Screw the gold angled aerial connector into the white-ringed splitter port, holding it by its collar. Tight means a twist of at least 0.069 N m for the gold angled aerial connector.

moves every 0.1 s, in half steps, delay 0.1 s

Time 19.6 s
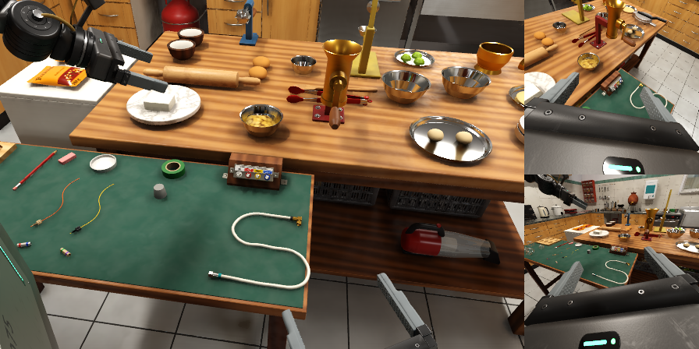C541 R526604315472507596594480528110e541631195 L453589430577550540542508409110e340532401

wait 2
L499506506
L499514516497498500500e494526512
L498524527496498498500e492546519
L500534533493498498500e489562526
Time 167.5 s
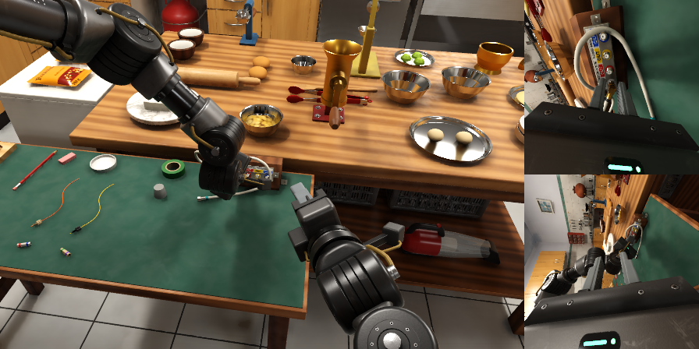C541 R521611364480525595538591484030e513606242 L491663439511564576455571446021e447566407

L500498500496482478500
L500498500495464459500
L498498501495468464500
hold
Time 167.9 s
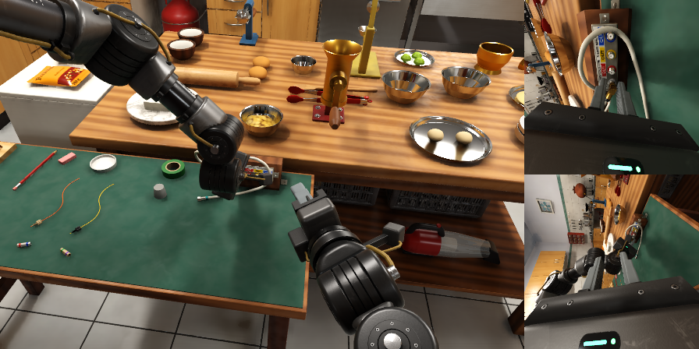C541 R521611364480525595538591484030e513606242 L492662438511564576471575440019e444567408

hold
L502500499500500500481
hold
hold
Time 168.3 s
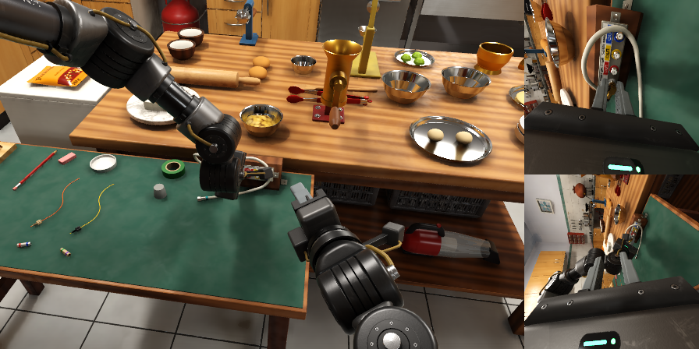C541 R521611364480525595538591484030e513606242 L491663438511564576481576438011e443568408

hold
hold
L501498502502506506500
L500498500502512513500
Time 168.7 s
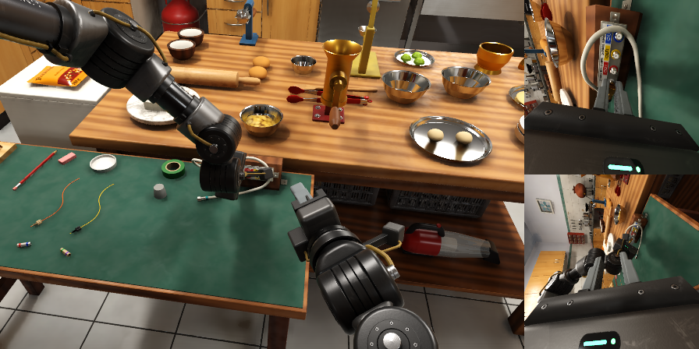C541 R521611364480525595538591484030e513606242 L491663438511564576481576438011e443568408

L500498500503514518500
L498498501503514518500
L498498501504512515500
L500498500502512513500
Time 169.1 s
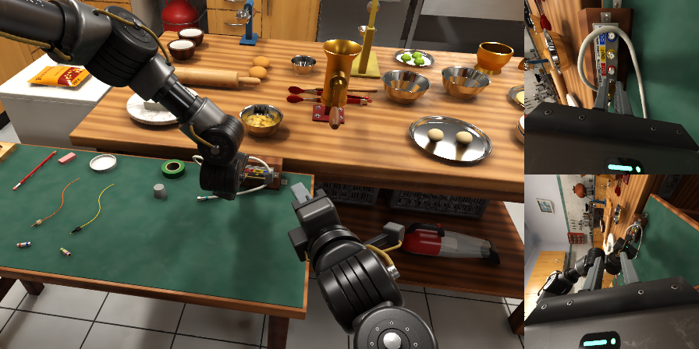C541 R521611364480525595538591484030e513606242 L491663438511565576467574441011e445567407

L500498500503510510500
L500498500502508509500
L500498500502506506500
L500498500501504504500
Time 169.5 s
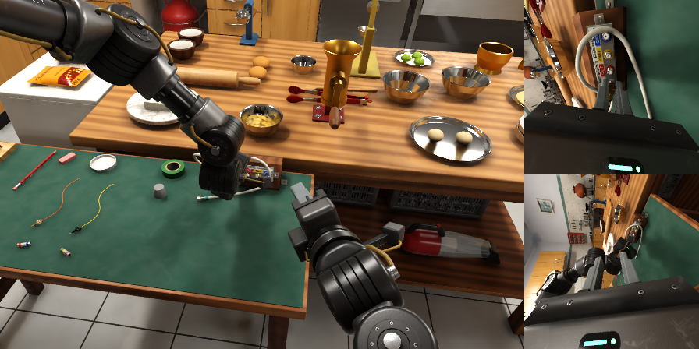C541 R521611364480525595538591484030e513606242 L491663438511565576459572445011e446567407

L500498500501502504500
hold
L500498500501502502500
hold
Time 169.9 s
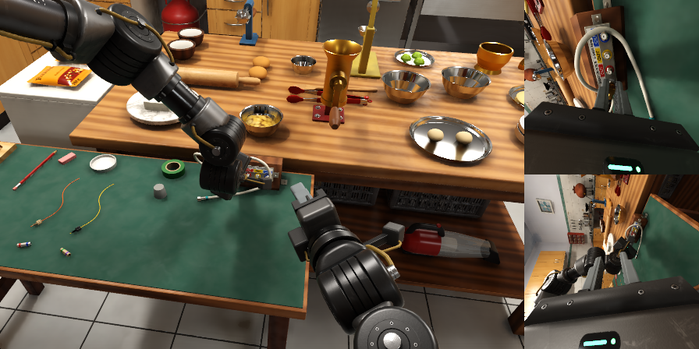C541 R521611364480525595538591484030e513606242 L491663438511565576456571445011e447566407

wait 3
L500498500501500502510
L500498500501500502507
hold
L500500500
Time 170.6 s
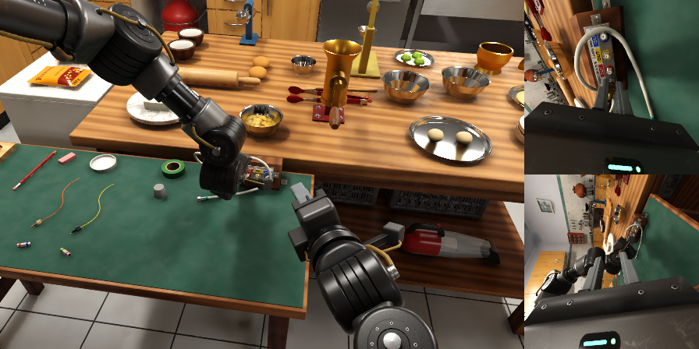C541 R521611364480525595538591484030e513606242 L491663439511564576455571446019e447566407

L500502500499498496500
L500502500496476471500
L499500498493452443500
L497500500493458450500
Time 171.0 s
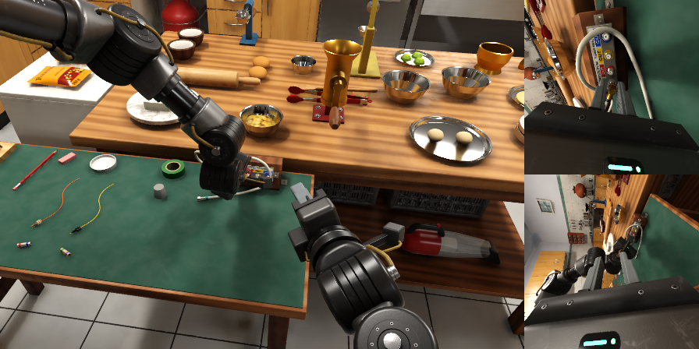C541 R521611364480525595538591484030e513606242 L492663439511564576463573443018e446567407

L497500502496480475500
L500500500
L500500500500500500482
hold
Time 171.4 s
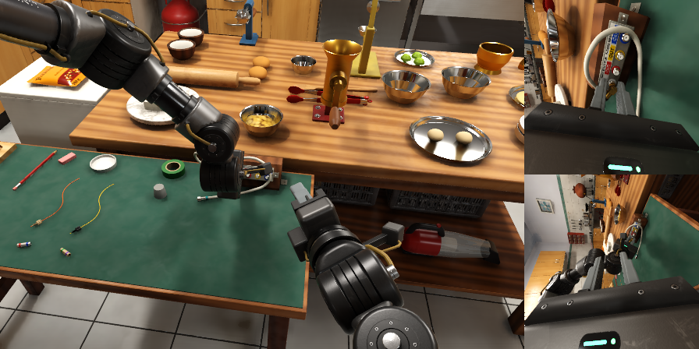C541 R521611364480525595538591484030e513606242 L491663439511564576492577436018e442569408

hold
L498498501
hold
hold
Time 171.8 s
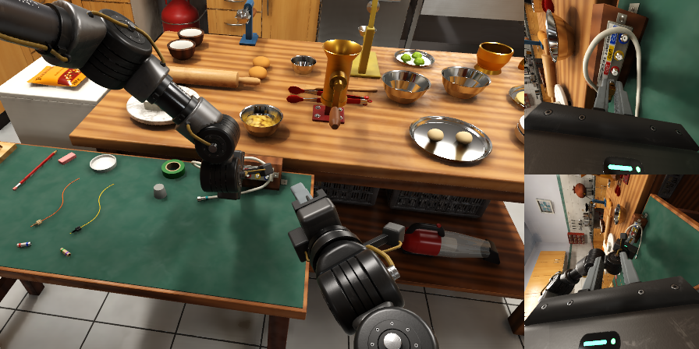C541 R521611364480525595538591484030e513606242 L492663438511565576491576436011e442569408

L498498501501504504500
L498498501502508509500
L498498501503510510500
L498498501503510510500
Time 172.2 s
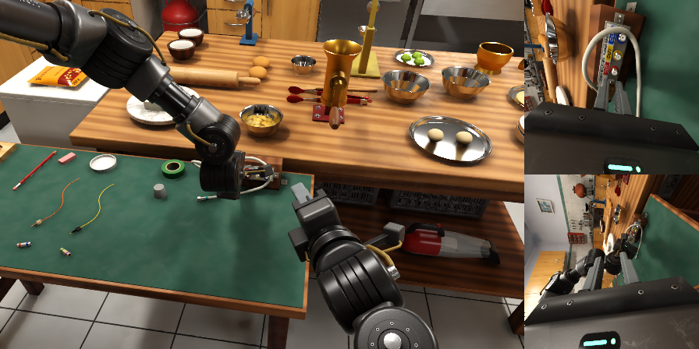C541 R521611364480525595538591484030e513606242 L492663438511565575487576437011e442569408

L498498501503508510500
hold
L498498501501502504500
L498498501501504504500
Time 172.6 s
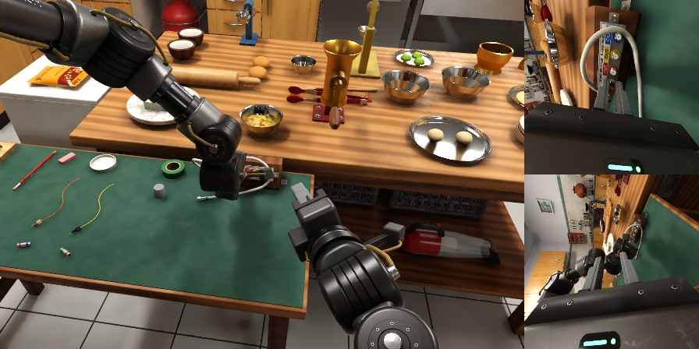C541 R521611364480525595538591484030e513606242 L491663438511564576480576438011e443568408

L498498501502504506500
L498498501502504506500
L498498501503506508500
L498498501503508510500
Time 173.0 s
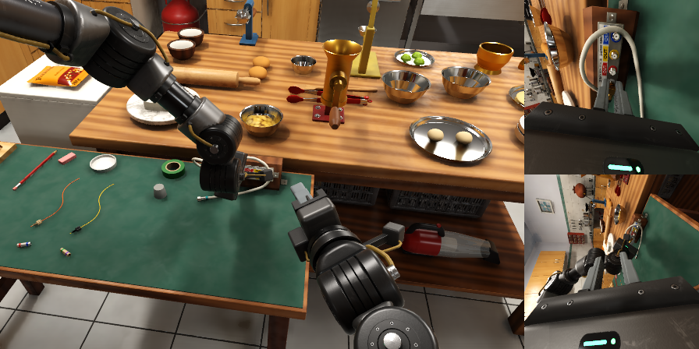C541 R521611364480525595538591484030e513606242 L491663438511565576476576439011e444568408

L498498501501510512500
L498498501501510512500
hold
L498498501502502503500
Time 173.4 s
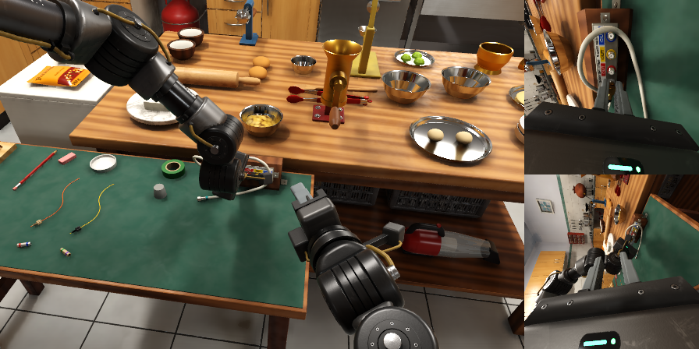C541 R521611364480525595538591484030e513606242 L491663438511565575467574441011e445567407

hold
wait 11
L500498500500500500510
L500498500500500500507
hold
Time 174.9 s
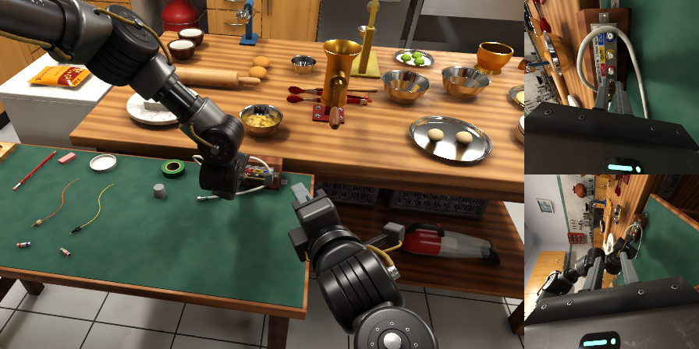C541 R521611364480525595538591484030e513606242 L491663439511565575466574442016e445567407

hold
hold
L500500500
hold
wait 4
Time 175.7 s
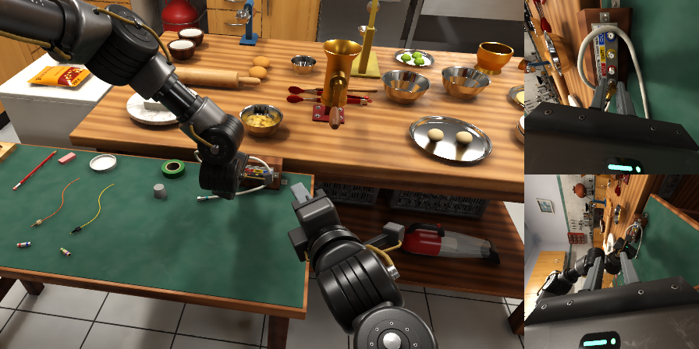C541 R521611364480525595538591484030e513606242 L491663439511565576466574442018e445567407

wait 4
L497502500
hold
hold
hold
L500498500501510512500
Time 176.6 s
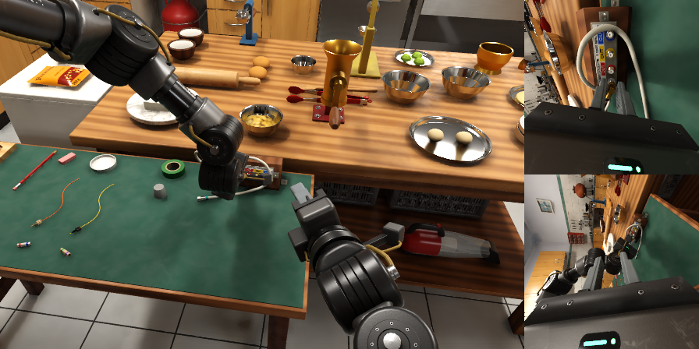C541 R521611364480525595538591484030e513606242 L491663439511565576466574442018e445567407

L500498500503518520482
L502498499502514519500
L502500499502506509500
hold
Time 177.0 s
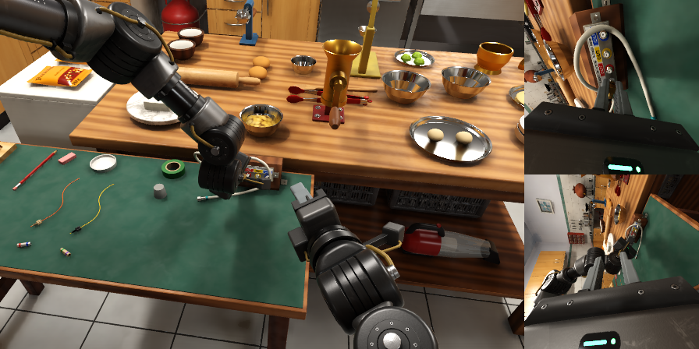C541 R521611364480525595538591484030e513606242 L491663439511565575454570446011e447566407

L502500499501502502500
L502500499500510510500
L502500499502518519500
L502500499504522525500
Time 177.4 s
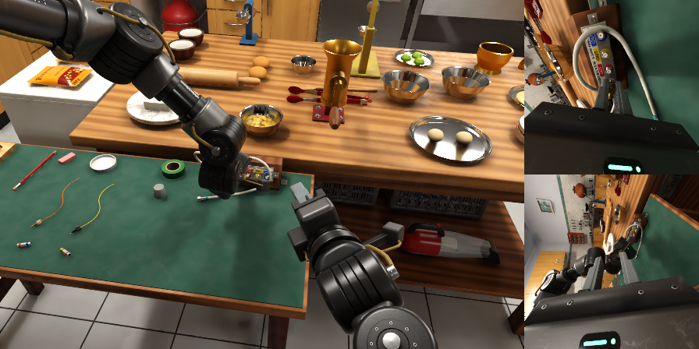C541 R521610364480525595538591484030e513606242 L491663439511565575449569449011e447566407

L502500499503522528500
L500500500504520525500
L500500500503518520500
L499500498502514516500
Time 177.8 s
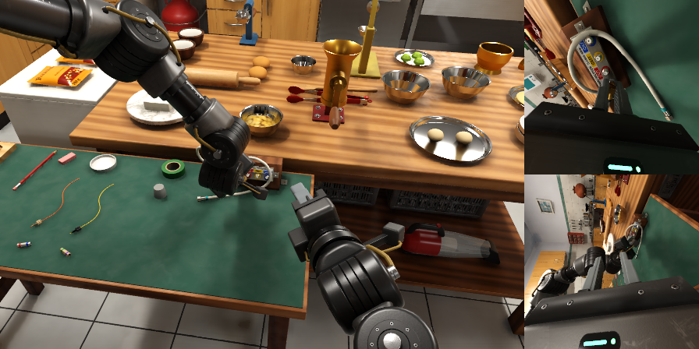C541 R521611364480525595538591484030e513606242 L491663439511565576431560459011e451564405

L499500498502510513500
L499500498502506509500
L499500498499504506500
hold
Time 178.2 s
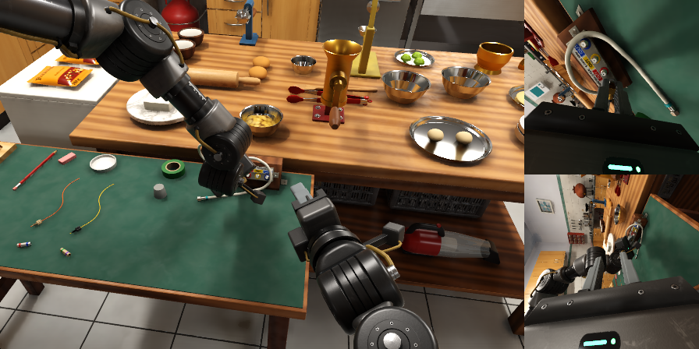C541 R521611364480525595538591484030e513606242 L491663439511564576424555464011e452564404

L499500498500502503500
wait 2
L499500498500500500500
L499500498500500500510
L499500498500500500507
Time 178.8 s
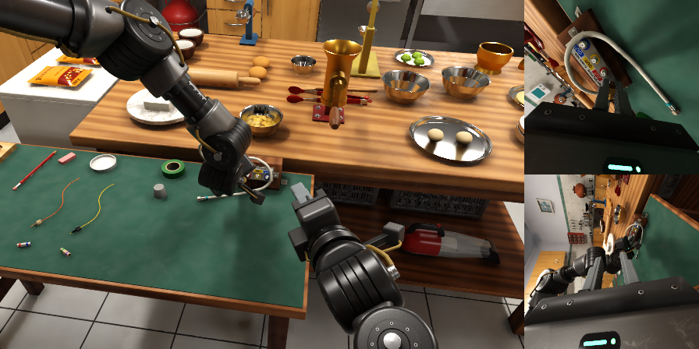C541 R521611364480525595538591484030e513606242 L491663439511565576423554465011e452563405

hold
hold
hold
hold
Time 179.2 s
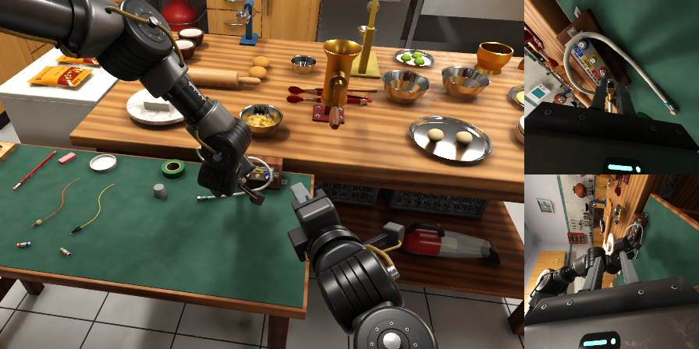C541 R521611364480525595538591484030e513606242 L491663438511565575423554465018e452563404

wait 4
L499494496
L500490490
L498482481
L496476475
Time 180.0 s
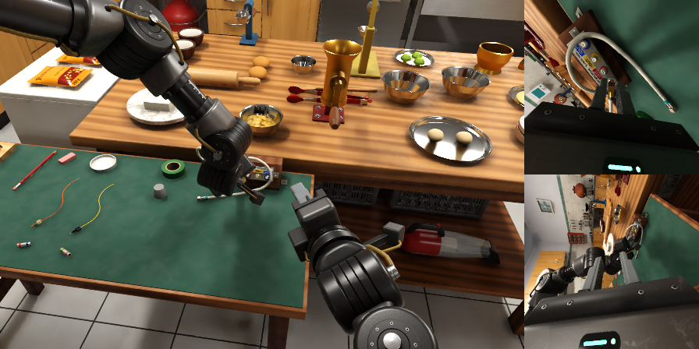C541 R521611364480525595538591484030e513606242 L491662437511565575423554465018e452563405

L496466471496500501500
L496456471493500500540
L495440476488500501540
L496428478482500503540
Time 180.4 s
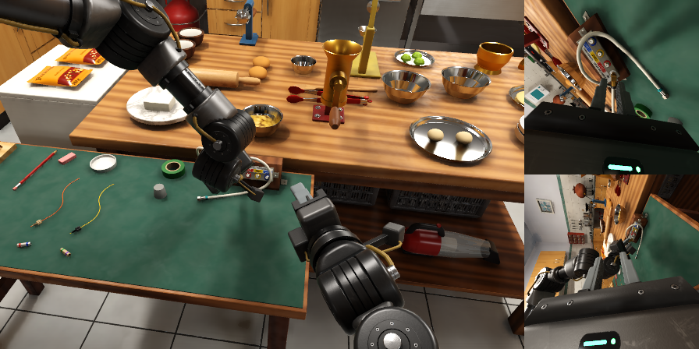C541 R521611364480525595538591484030e513606242 L490653431511568572423552463029e451558409

L497422482480498503540
L498424484480498503537
L499438488484498505500e499438526
L498456491488500504500e508442517
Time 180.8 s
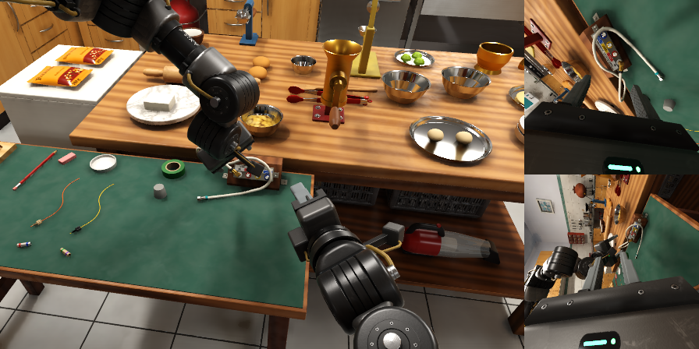C541 R521611364480525595538591484030e513606242 L490639428510576564423546457079e448549415

L499476496e511464504
hold
hold
L498500501
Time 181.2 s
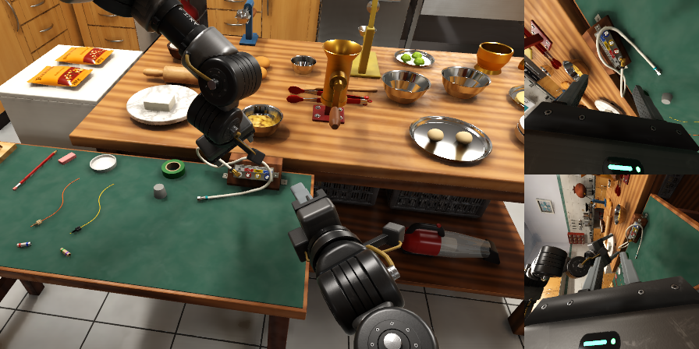C541 R521611364480525595538591484030e513606242 L490635427509579561422543455080e449541417

hold
hold
hold
hold
hold
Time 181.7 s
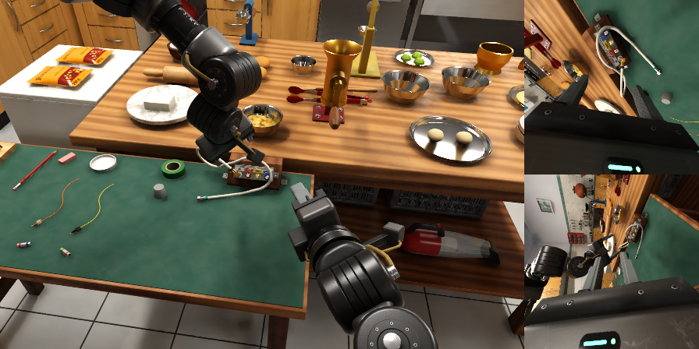C541 R521611364480525595538591484030e513606242 L489635427509579561422543455080e449541417

hold
hold
hold
hold
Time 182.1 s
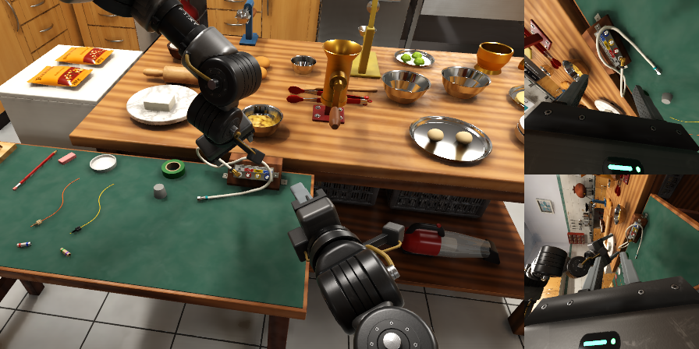C541 R521611364480525595538591484030e513606242 L489635427509579561422543455080e449541417

done
